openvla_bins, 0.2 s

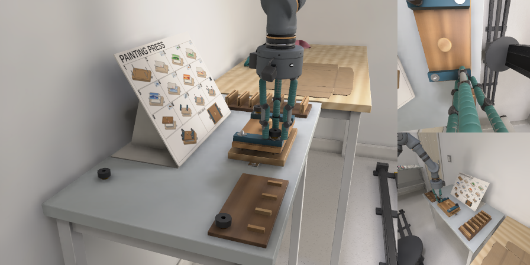R 182 -3 896, 2 93 38, 95 -13 28, 34. Base. Camera 416, -2 -93 -37

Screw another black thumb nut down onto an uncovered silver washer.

128 128 128 126 49 96 67 128 128 128
